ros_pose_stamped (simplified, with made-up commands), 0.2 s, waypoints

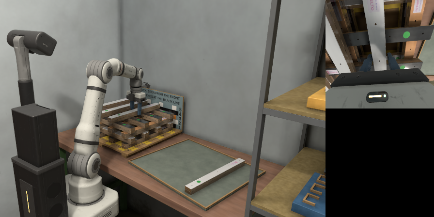R 558 127 161, -1 0 -100, -10 -99 0, 44. Base. Camera -692 -918 694, 79 54 -30, 57 -82 2
pose: {position: {x: 0.5583, y: 0.1270, z: 0.1611}, orientation: {x: 0.999, y: -0.051, z: -0.005, w: 0.000}}
gripper: {position: 0.0440}
base: {forward: 0.0000, left: 0.0000, turn_left: 0.000}

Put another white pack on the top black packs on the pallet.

pose: {position: {x: 0.5582, y: 0.1269, z: 0.1606}, orientation: {x: 0.999, y: -0.050, z: -0.005, w: 0.001}}
gripper: {position: 0.0522}
base: {forward: -0.0002, left: 0.0000, turn_left: 0.000}
